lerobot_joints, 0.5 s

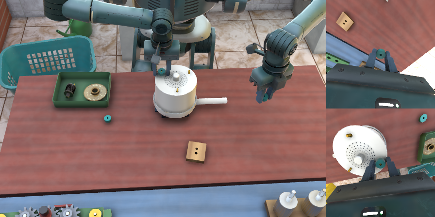R joints 108 20 -97 116 -76 82 -93, 333 -16 171, 0 0 -100, 13 -99 0, 33. L joints 129 55 -122 100 -70 88 70, 455 306 226, 0 1 -100, -53 85 1, 24. Torso joints 355. Base. Camera 1194 72 1053, -62 -6 -78, -11 99 1
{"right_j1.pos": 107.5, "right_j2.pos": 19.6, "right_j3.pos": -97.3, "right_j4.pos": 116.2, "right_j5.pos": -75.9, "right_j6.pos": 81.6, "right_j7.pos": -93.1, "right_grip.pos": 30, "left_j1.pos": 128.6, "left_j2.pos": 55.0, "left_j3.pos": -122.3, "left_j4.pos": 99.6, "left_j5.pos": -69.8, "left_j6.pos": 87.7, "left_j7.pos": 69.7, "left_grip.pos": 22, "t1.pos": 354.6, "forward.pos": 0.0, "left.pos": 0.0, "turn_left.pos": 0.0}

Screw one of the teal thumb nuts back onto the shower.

{"right_j1.pos": 103.0, "right_j2.pos": 19.9, "right_j3.pos": -93.2, "right_j4.pos": 116.0, "right_j5.pos": -78.6, "right_j6.pos": 85.8, "right_j7.pos": -150.4, "right_grip.pos": 30, "left_j1.pos": 128.5, "left_j2.pos": 55.1, "left_j3.pos": -122.4, "left_j4.pos": 99.7, "left_j5.pos": -69.9, "left_j6.pos": 87.5, "left_j7.pos": 69.8, "left_grip.pos": 15, "t1.pos": 356.5, "forward.pos": 0.0, "left.pos": 0.0, "turn_left.pos": 0.0}
